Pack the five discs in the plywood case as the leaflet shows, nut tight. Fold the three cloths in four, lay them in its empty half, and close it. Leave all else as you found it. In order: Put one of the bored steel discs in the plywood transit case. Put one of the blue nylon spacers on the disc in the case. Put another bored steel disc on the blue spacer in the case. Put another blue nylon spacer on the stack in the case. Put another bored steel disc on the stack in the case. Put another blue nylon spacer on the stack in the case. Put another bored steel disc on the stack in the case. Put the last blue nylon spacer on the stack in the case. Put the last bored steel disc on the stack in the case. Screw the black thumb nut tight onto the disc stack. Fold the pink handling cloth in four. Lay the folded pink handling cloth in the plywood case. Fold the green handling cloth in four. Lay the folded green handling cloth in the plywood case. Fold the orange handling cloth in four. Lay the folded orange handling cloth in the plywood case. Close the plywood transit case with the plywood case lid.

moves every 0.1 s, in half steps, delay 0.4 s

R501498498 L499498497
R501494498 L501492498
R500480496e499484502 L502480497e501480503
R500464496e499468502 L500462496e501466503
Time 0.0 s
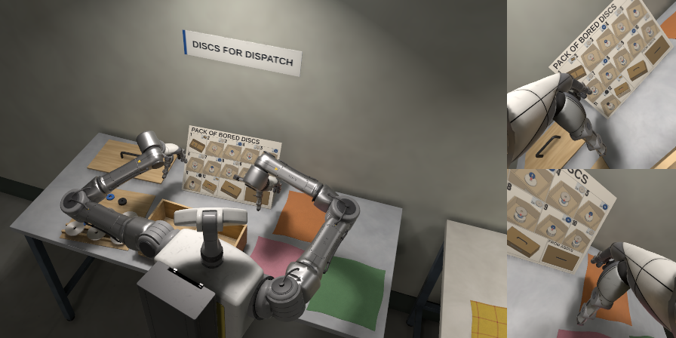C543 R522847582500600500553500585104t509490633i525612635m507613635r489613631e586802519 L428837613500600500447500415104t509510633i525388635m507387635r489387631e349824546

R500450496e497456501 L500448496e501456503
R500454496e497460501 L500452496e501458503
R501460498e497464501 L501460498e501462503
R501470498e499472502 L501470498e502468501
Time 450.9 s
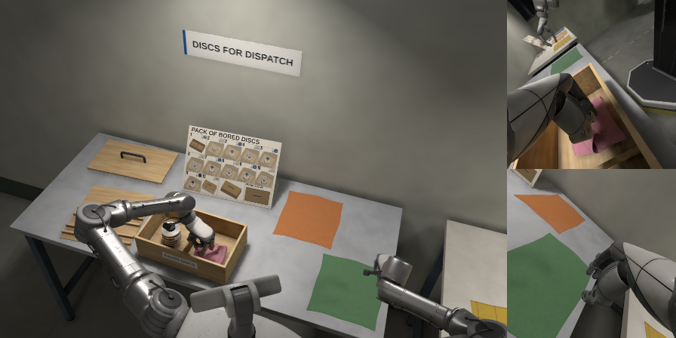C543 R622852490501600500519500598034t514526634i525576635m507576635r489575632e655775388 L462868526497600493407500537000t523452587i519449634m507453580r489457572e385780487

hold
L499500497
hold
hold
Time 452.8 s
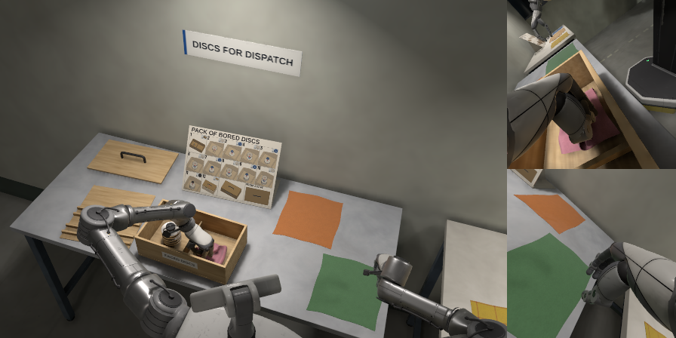C543 R622852490501600500519500598034t514526634i525576635m507576635r489575632e655775388 L461875527497600493407500537000t523452587i519449634m507453580r489457572e386784489

L498498520
L500498521502500501500
L501498519503500499500
L501498519
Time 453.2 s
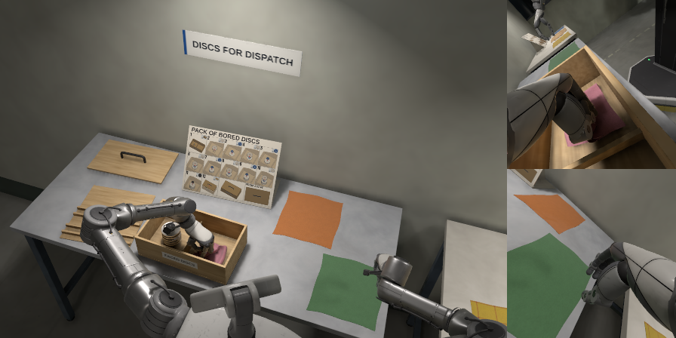C543 R622852490501600500519500598034t514526634i525576635m507576635r489575632e655775388 L461875532498600493407501537000t523452587i519449634m507453580r489457572e388786490

L498498520503500499500
L500498521
L500498521503500499500
L499498518503500499500
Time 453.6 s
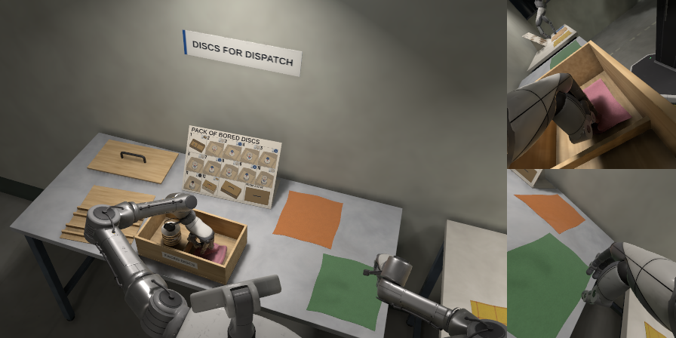C543 R622852490501600500519500598034t514526634i525576635m507576635r489575632e655775388 L461875536499600494407501537000t523452587i519449634m507453580r489457572e390787492

L499498513
L499498509503500499500
hold
hold
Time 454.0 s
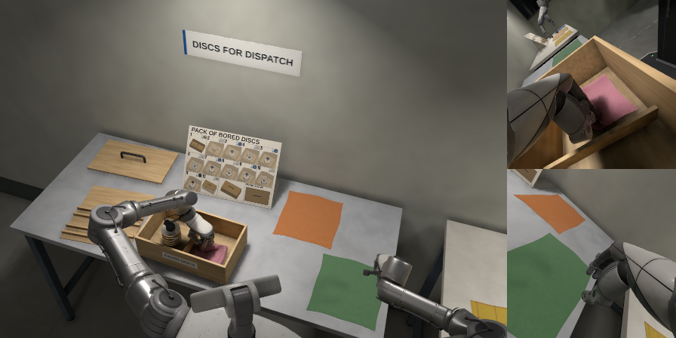C543 R622852490501600500519500598034t514526634i525576635m507576635r489575632e655775388 L461875541499600496407501537000t523452587i519449634m507453580r489457572e392788493

hold
L500498500502500501500
L500498504503500499500
L501498510505500499500
